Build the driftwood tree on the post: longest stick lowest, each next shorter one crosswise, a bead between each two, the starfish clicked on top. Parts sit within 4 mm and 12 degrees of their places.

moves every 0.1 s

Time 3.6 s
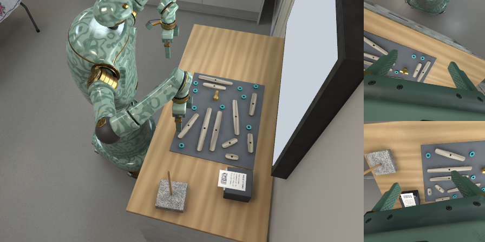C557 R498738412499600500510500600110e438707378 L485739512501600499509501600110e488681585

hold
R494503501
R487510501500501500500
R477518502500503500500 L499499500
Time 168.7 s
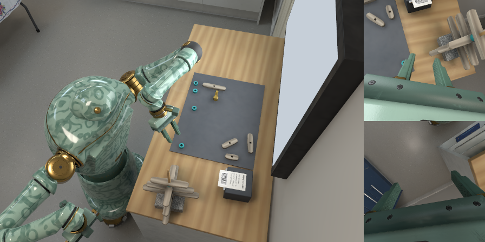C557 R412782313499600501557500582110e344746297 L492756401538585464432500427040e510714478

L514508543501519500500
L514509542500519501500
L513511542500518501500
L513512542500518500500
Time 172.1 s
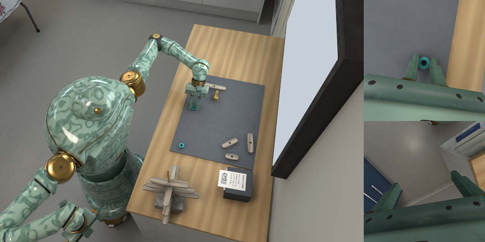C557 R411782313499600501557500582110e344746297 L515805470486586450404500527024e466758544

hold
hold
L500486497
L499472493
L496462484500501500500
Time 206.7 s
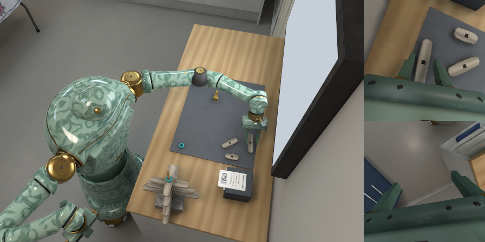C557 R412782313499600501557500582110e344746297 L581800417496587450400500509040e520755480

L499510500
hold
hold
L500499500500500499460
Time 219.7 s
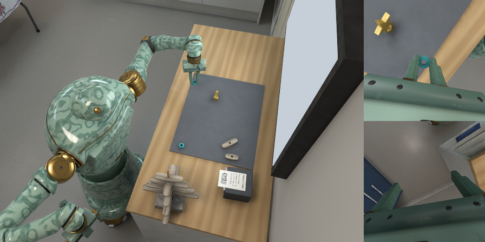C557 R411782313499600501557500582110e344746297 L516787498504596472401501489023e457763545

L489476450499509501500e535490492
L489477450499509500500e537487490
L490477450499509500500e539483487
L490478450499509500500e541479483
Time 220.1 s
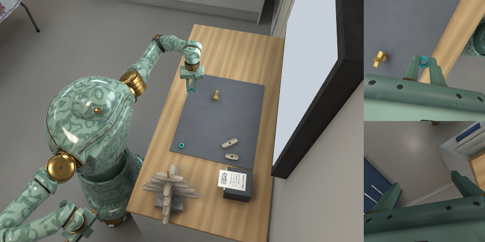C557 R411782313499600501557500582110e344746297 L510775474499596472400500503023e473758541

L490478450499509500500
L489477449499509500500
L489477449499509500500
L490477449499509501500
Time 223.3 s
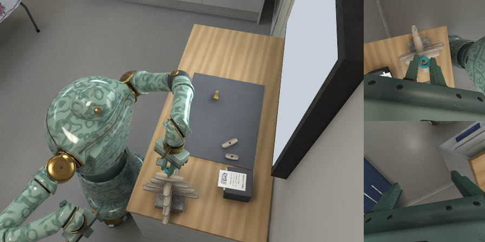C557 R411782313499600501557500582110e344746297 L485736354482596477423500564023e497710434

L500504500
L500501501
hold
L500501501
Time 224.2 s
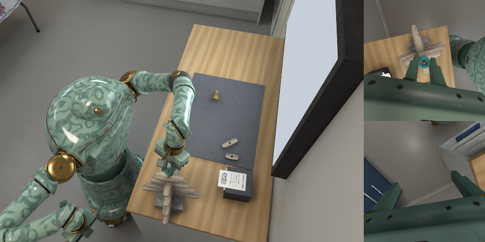C557 R411782313499600501557500582110e344746297 L486738354482596478423500564023e498711434

L499530501
L500531501
L500521500
L499510500
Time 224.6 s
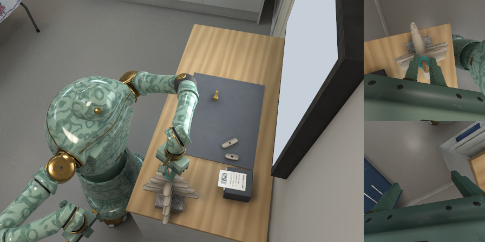C557 R412782313499600501557500582110e344746297 L486749354481596477423500564023e503717436

L499503501
hold
hold
L499500500500500500518
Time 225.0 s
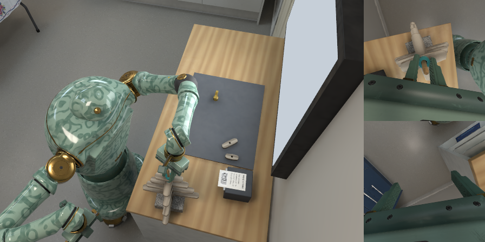C557 R411782313499600501557500582110e344746297 L486750354482596477423500564023e503717436

hold
hold
L500500501
hold
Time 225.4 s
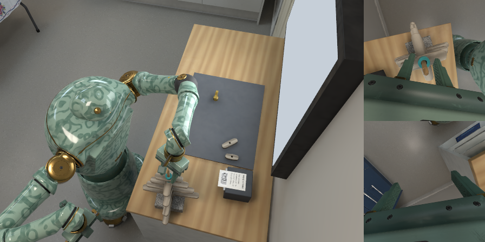C557 R411782313499600501557500582110e344746297 L486750354482596477423500564041e504717436

hold
hold
hold
L507491509
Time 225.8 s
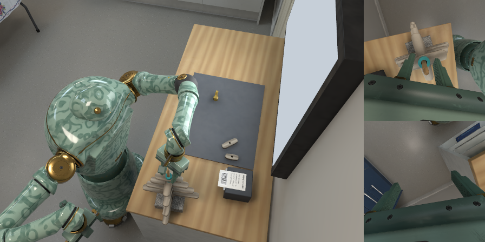C557 R411782313499600501557500582110e344746297 L486750354482596477423500564041e504717436

L515484519
L524484528500501500500
L530492533500502501500
L534504534499503502500
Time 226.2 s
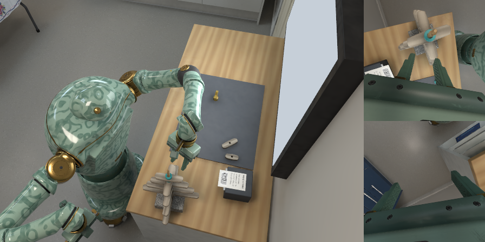C557 R411782313499600501557500582110e344746297 L497745366480595477424500565041e507715446

L535516534498505502500
L535522533498506502500
L534524532498506503500
L533525531498507503500
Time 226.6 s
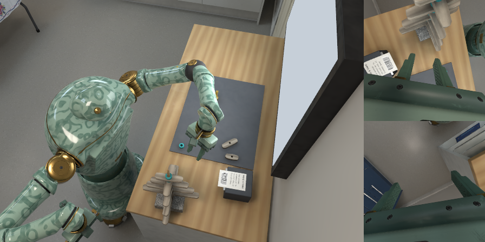C557 R411782313499600501557500582110e344746297 L512754380475594475430500571041e514723460

L534525531497507503500
L534524532498506503500
L534524532498506502500
L534524532498507502500
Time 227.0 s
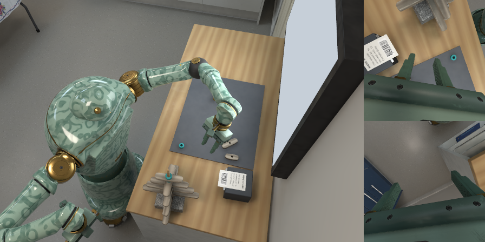C557 R411782313499600501557500582110e344746297 L527765393469591474437500578041e517731471

L534524531498507503500
L534525531498507503500
L534525531498507503500
L533525532498507503500
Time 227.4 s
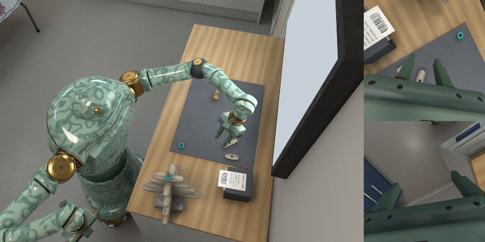C557 R411782313499600501557500582110e344746297 L542776406461589475446500584041e519736476

L532526531499506503500
L528529526499506502500
L523531520499505502500
L514529514499503501500
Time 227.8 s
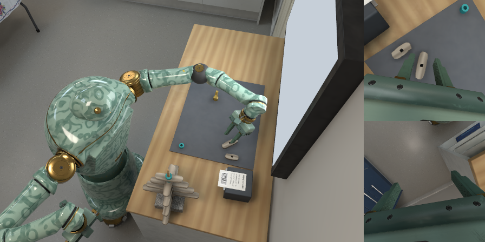C557 R411782313499600501557500582110e344746297 L554789416456586476452500588041e520742474

L507524507
L502513503
hold
hold
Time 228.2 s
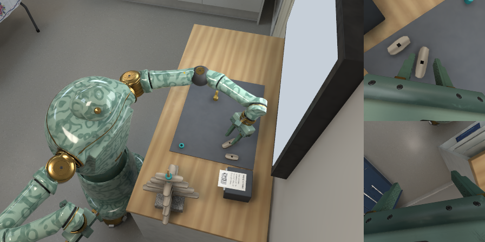C557 R411782313499600501557500582110e344746297 L555794418456587476453500588041e520745474

hold
L500512500
L500524501
L500527501
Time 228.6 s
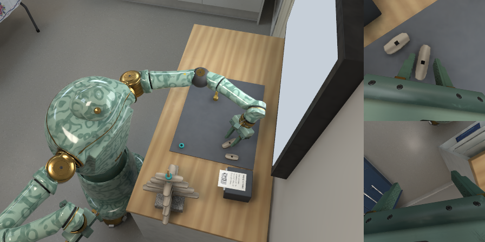C557 R412782313499600501557500582110e344746297 L555800418456587476453500588041e521748474

L499520501
L499510500
hold
hold
hold
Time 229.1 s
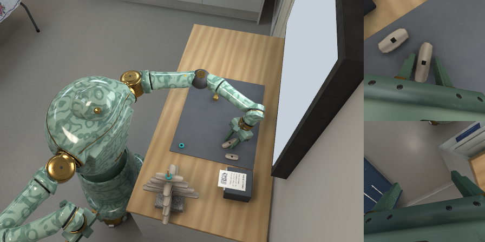C557 R411782313499600501557500582110e344746297 L555804418456587476453500588041e521751474

L500499500500500500460
hold
hold
hold
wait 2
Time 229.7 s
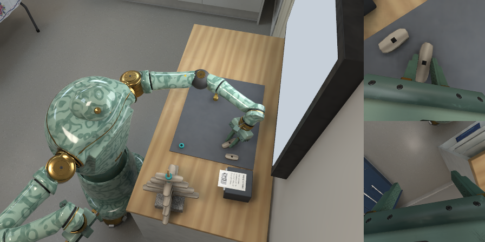C557 R411782313499600501557500582110e344746297 L555804418456587476453500588027e521751473

L498486499
L495471496
L489459490500497500500
L482456484500494500500
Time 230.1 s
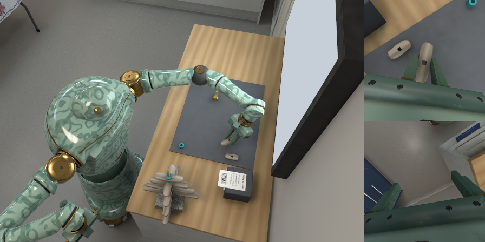C557 R411782313499600501557500582110e344746297 L552792415457587475450500587027e520746475

L476457478500490500500
L472460473500487500500
L469462470500485501500
L468463470499485501500
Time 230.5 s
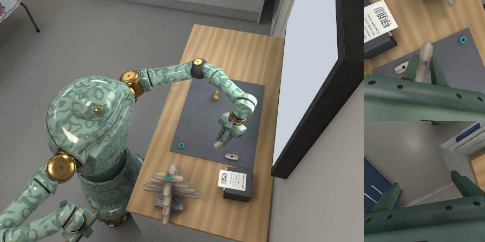C557 R411782313499600501557500582110e344746297 L539775403462587468434500576027e519740479

L468464470499486500500
L469465470500486500500
L469464469500485500500e497484492
L469465470499485500500e497482489
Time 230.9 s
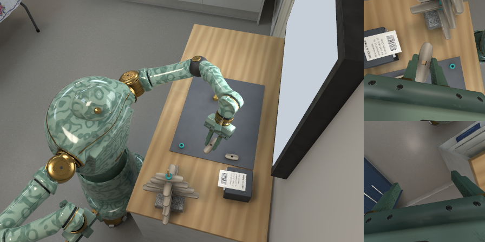C557 R412782313499600501557500582110e344746297 L526760390471587460420500560027e518734478

L468464470499485500500
L469465470499485501500
L469465470500486500500
L469464471500486500500
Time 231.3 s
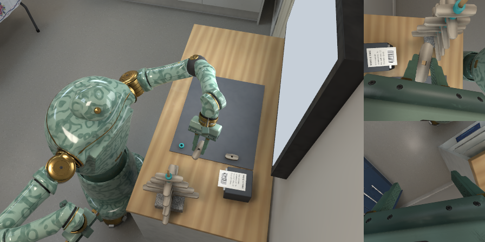C557 R412782313499600501557500582110e344746297 L513745378479587455409500542027e516726470

L469464471499485500500
L469465470499485500500
L468468469500486500500
L466472468500488500500
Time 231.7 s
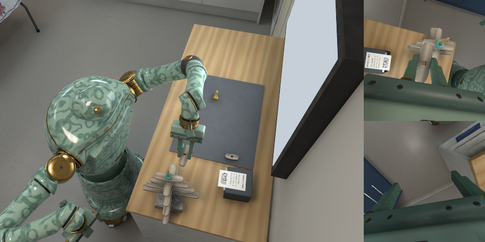C557 R411782313499600501557500582110e344746297 L499731365489587452402500522027e510715459

L465483469499492500500
L468494471499496500500
L477506479
L486512488
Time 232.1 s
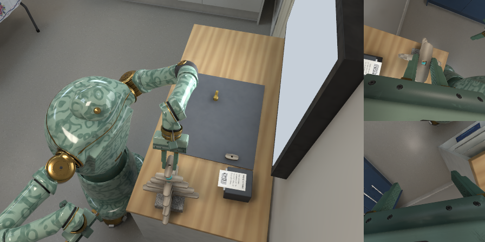C557 R411782313499600501557500582110e344746297 L487730354492587451401500516027e504710447

L494509496
hold
hold
L499499500
L499500500
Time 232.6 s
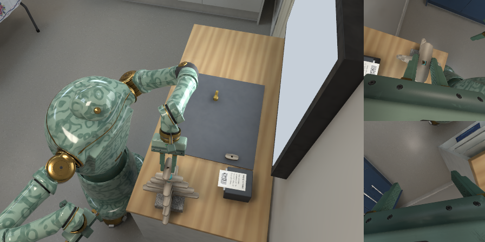C557 R411782313499600501557500582110e344746297 L486732353492587451401500517027e505712446

L499502501
L499504501
L499508501
L499511501
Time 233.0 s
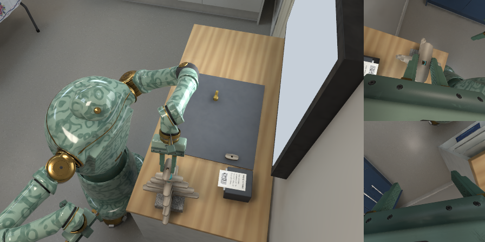C557 R411782313499600501557500582110e344746297 L486734353492587451401500517027e505713446

L500508501
L500503501
hold
L499500500
L500501500
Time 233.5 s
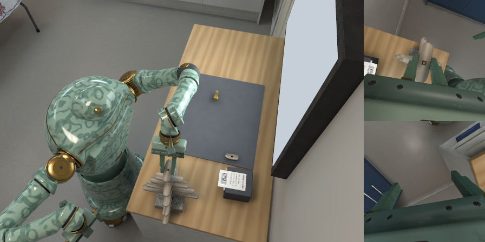C557 R411782313499600501557500582110e344746297 L486736353492587451401500517027e506714447

L500502500
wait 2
L500500501
L500499501
hold
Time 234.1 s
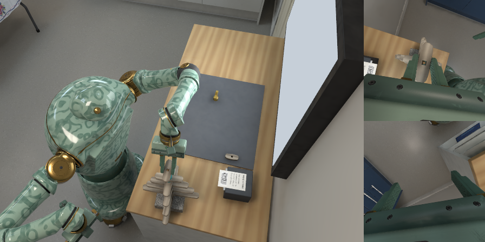C557 R411782313499600501557500582110e344746297 L486736353492587451401500517027e506714447

hold
L500500500
hold
L500501500
L499502501
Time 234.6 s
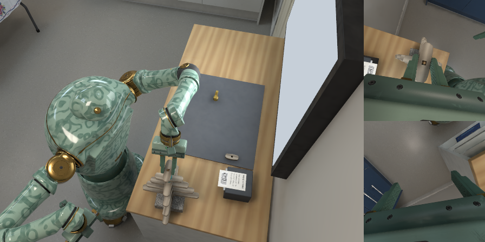C557 R411782313499600501557500582110e344746297 L486737353492587451401500517027e506714447

hold
hold
hold
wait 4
L499512501
